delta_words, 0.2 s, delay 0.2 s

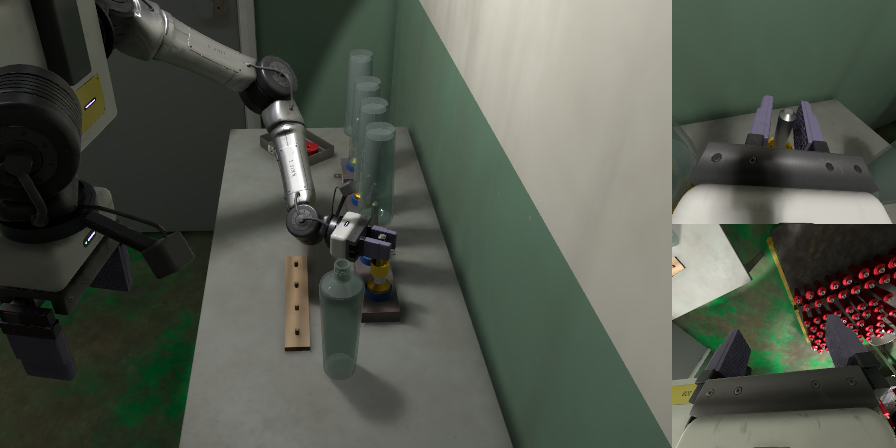R -208 375 382, 0 100 0, -15 0 -99, 94. L 113 755 976, 93 0 -38, -38 0 -93, 28. Base. Camera 915, 1 59 81, 100 -2 0

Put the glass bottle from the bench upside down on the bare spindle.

R right 0 L left 46 away 14 cw 2 open 39 B500500500
